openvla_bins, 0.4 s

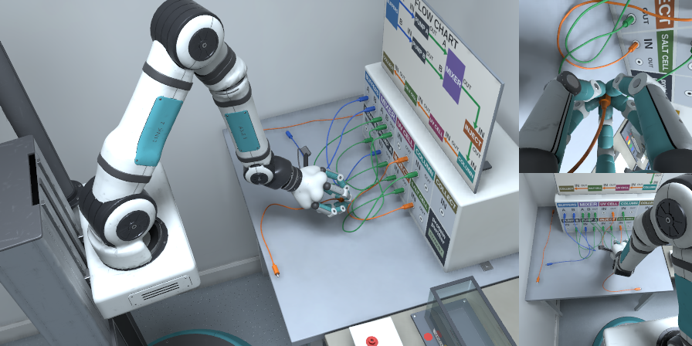R 206 68 1390, 83 34 45, 29 42 -86, 6, tips 0 -12 143, 12 -4 143, 6 9 143, -6 9 142, -11 -4 143. Camera 1170, -10 -69 -72

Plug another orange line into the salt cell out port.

179 153 121 172 162 122 0 128 127 129 128 128 129 128 128 129 128 128 128 127 128 129
